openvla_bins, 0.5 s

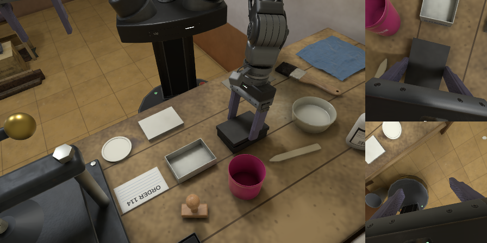R -370 -242 687, 10 65 75, -98 19 -3, 110. L 167 10 709, -6 78 62, -47 -57 68, 84. Camera 601, -10 -65 -75

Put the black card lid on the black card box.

128 128 128 128 128 128 255 128 134 129 144 129 125 188
